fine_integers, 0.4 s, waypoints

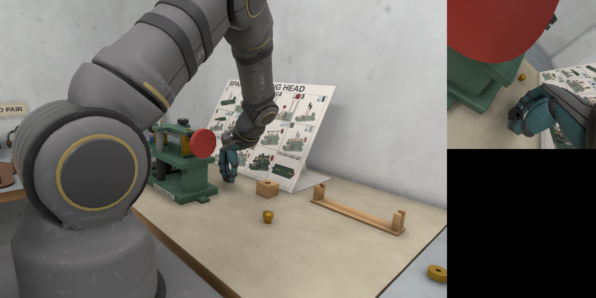R 475 255 852, 0 -1 -100, 23 97 -1, 23, tips 14 21 105, 18 58 105, 3 56 106. Base. Camera -16 -294 1117, 63 73 -25, 76 -64 3
47523,25469,85170,-3596,-31206,82,2299,1390,2128,10469,1788,5761,10541,316,5614,10600,0,0,0

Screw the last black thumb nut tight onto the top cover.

46458,26248,95549,3073,-31280,-13,812,1402,2744,10302,1769,5405,10467,336,5402,10520,-9,7,0
